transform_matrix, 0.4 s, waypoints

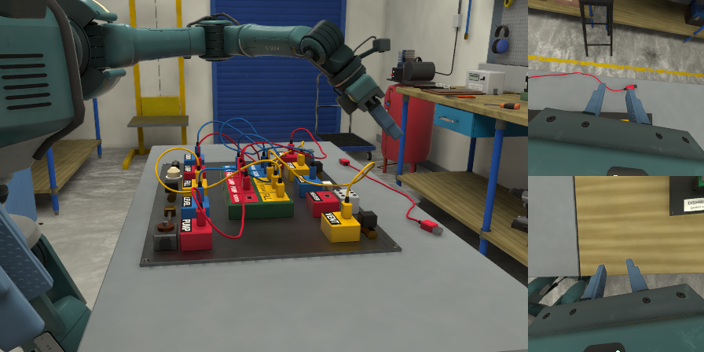R 330 -401 203, 38 18 -91, 42 -91 0, 36. L 618 299 173, 65 8 -75, 13 -99 1, 36. Base. Camera 486 -611 336, -12 95 -27, 99 12 0
right matrix: 0.823 0.418 0.384 0.330 0.380 -0.908 0.175 -0.401 0.422 0.002 -0.906 0.203; gripper: 0.036
left matrix: 0.748 0.127 0.652 0.618 0.099 -0.992 0.080 0.299 0.657 0.005 -0.754 0.173; gripper: 0.036
base: 0.000 0.000 0.000

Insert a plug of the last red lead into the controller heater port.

right matrix: 0.823 0.418 0.384 0.330 0.379 -0.909 0.175 -0.401 0.422 0.001 -0.907 0.202
left matrix: 0.624 -0.305 0.720 0.667 -0.194 -0.952 -0.236 0.262 0.757 0.008 -0.653 0.114
